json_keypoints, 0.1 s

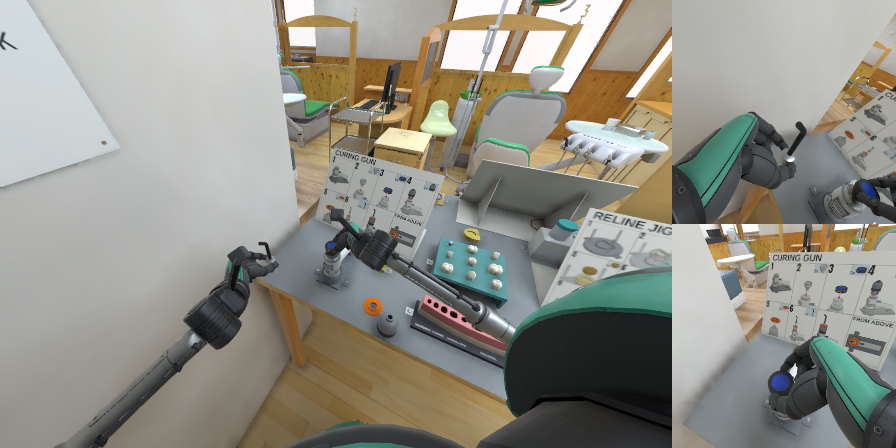R 503 -175 153, 43 48 -76, 74 -67 0, 22, tips 15 20 124, 15 70 125, 7 43 66, -9 40 58, -21 40 53. L 479 1 179, 44 -70 -57, -85 -53 -1, 9, tips 15 -30 124, 15 -65 125, 7 -45 65, -10 -42 58, -22 -41 53. Base. Head -20 40. Camera 86 -29 611, 71 -26 -65, -34 -94 0
{"right": {"points": [450.8, -232.3, 244.8, 487.2, -160.6, 153.3, 518.3, -188.7, 153.2], "thumb": [14.9, 19.8, 124.3], "index": [15.5, 69.9, 125.2], "middle": [6.6, 43.4, 65.7], "ring": [-9.4, 40.3, 58.2], "little": [-21.1, 40.1, 53.1]}, "left": {"points": [426.2, 85.0, 247.0, 466.7, -6.3, 178.8, 491.5, 9.2, 179.1], "thumb": [14.6, -30.5, 124.5], "index": [15.0, -65.0, 125.2], "middle": [6.6, -44.6, 64.6], "ring": [-9.8, -42.0, 57.8], "little": [-21.5, -40.8, 52.5]}, "base": [0.0, 0.0, 0.000], "head": [-0.349, 0.699]}

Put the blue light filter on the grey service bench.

{"right": {"points": [443.2, -238.3, 257.5, 485.6, -171.9, 165.9, 505.7, -190.3, 165.9], "thumb": [15.3, 32.1, 122.3], "index": [16.2, 58.8, 123.3], "middle": [6.6, 43.4, 64.0], "ring": [-9.5, 40.4, 57.9], "little": [-21.0, 40.5, 52.0]}, "left": {"points": [426.0, 84.9, 247.1, 470.5, -3.9, 179.0, 487.5, 6.7, 179.1], "thumb": [15.5, -36.7, 123.1], "index": [16.0, -58.8, 124.0], "middle": [6.5, -44.8, 64.1], "ring": [-9.9, -42.0, 57.7], "little": [-21.2, -40.8, 52.7]}, "base": [0.1, 0.0, 0.000]}
